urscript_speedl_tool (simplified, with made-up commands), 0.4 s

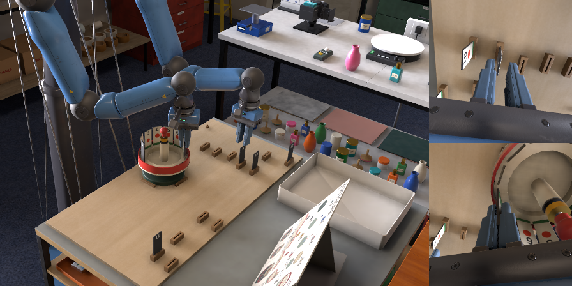R -44 917 1423, 4 100 9, -99 3 13, 6. L 151 944 1497, -6 99 -8, -80 1 60, 18. Base. Camera 1066, 3 54 84, 100 -6 0

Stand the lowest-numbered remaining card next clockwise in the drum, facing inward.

right: speedl(in_tool([-0.010, 0.008, 0.015, -0.04, -0.01, -0.03]), a=5)
right: rq_move(254)
left: speedl(in_tool([0.000, 0.000, 0.000, 0.00, 0.00, 0.00]), a=5)
left: rq_move(205)
set_base([0.000, 0.000, 0.000])
